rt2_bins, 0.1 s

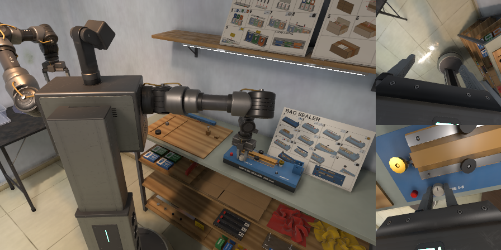R 156 -642 68, 0 0 -100, -62 -78 0, 27. L 533 383 358, 0 0 -100, 0 -100 0, 110. Base. Camera -819 -331 864, 86 -2 -52, -3 -100 -1

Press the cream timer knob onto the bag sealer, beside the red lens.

0 128 128 131 128 128 128 214 128 128 128 128 128 128 0 128 128 128
